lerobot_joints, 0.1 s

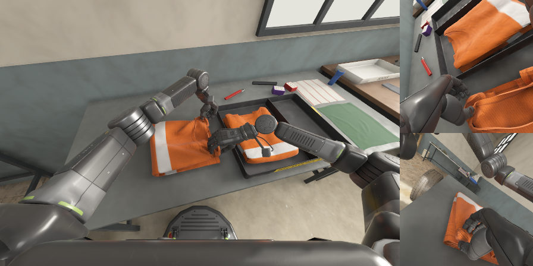R joints 56 51 -72 107 111 -48 -59, 377 -73 50, -2 32 -95, -5 94 32, 27, tips 15 26 124, 21 68 126, 4 67 125, -13 69 122, -29 71 110. L joints 75 -2 -65 44 67 -78 -26, 578 -30 52, -13 30 -94, -37 87 33, 27, tips 15 -29 124, 22 -69 125, 4 -71 125, -13 -71 122, -28 -71 110. Torso joints 279. Base. Head 0 50. Camera 94 -2 561, 60 0 -80, 0 -100 0
{"right_j1.pos": 56.2, "right_j2.pos": 50.6, "right_j3.pos": -71.5, "right_j4.pos": 107.2, "right_j5.pos": 110.7, "right_j6.pos": -47.7, "right_j7.pos": -59.0, "right_grip.pos": 28, "right_thumb_x.pos": 14.9, "right_thumb_y.pos": 25.7, "right_thumb_z.pos": 123.8, "right_index_x.pos": 20.9, "right_index_y.pos": 67.9, "right_index_z.pos": 125.7, "right_middle_x.pos": 4.2, "right_middle_y.pos": 66.8, "right_middle_z.pos": 125.5, "right_ring_x.pos": -13.1, "right_ring_y.pos": 69.1, "right_ring_z.pos": 122.3, "right_little_x.pos": -29.1, "right_little_y.pos": 71.3, "right_little_z.pos": 110.3, "left_j1.pos": 74.6, "left_j2.pos": -1.9, "left_j3.pos": -64.9, "left_j4.pos": 44.1, "left_j5.pos": 66.9, "left_j6.pos": -77.6, "left_j7.pos": -26.4, "left_grip.pos": 28, "left_thumb_x.pos": 15.2, "left_thumb_y.pos": -28.6, "left_thumb_z.pos": 123.6, "left_index_x.pos": 22.0, "left_index_y.pos": -69.5, "left_index_z.pos": 124.9, "left_middle_x.pos": 4.1, "left_middle_y.pos": -71.5, "left_middle_z.pos": 124.7, "left_ring_x.pos": -12.8, "left_ring_y.pos": -70.8, "left_ring_z.pos": 121.8, "left_little_x.pos": -28.0, "left_little_y.pos": -70.8, "left_little_z.pos": 109.8, "t1.pos": 279.2, "forward.pos": 0.0, "left.pos": 0.0, "turn_left.pos": 0.0, "pan.pos": 0.1, "tilt.pos": 50.1}

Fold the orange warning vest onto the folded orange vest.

{"right_j1.pos": 57.6, "right_j2.pos": 51.0, "right_j3.pos": -73.1, "right_j4.pos": 107.6, "right_j5.pos": 110.3, "right_j6.pos": -47.3, "right_j7.pos": -58.3, "right_grip.pos": 48, "right_thumb_x.pos": 14.7, "right_thumb_y.pos": 15.8, "right_thumb_z.pos": 124.0, "right_index_x.pos": 20.7, "right_index_y.pos": 78.5, "right_index_z.pos": 124.2, "right_middle_x.pos": 4.1, "right_middle_y.pos": 75.3, "right_middle_z.pos": 125.3, "right_ring_x.pos": -12.4, "right_ring_y.pos": 75.4, "right_ring_z.pos": 121.6, "right_little_x.pos": -27.6, "right_little_y.pos": 77.1, "right_little_z.pos": 109.7, "left_j1.pos": 74.4, "left_j2.pos": -1.5, "left_j3.pos": -65.1, "left_j4.pos": 44.8, "left_j5.pos": 67.5, "left_j6.pos": -76.8, "left_j7.pos": -26.2, "left_grip.pos": 46, "left_thumb_x.pos": 14.8, "left_thumb_y.pos": -16.7, "left_thumb_z.pos": 123.9, "left_index_x.pos": 20.5, "left_index_y.pos": -76.0, "left_index_z.pos": 125.2, "left_middle_x.pos": 4.1, "left_middle_y.pos": -74.8, "left_middle_z.pos": 125.4, "left_ring_x.pos": -12.8, "left_ring_y.pos": -75.4, "left_ring_z.pos": 121.8, "left_little_x.pos": -27.2, "left_little_y.pos": -77.0, "left_little_z.pos": 109.1, "t1.pos": 279.4, "forward.pos": 0.0, "left.pos": 0.0, "turn_left.pos": 0.0, "pan.pos": 0.2, "tilt.pos": 50.1}
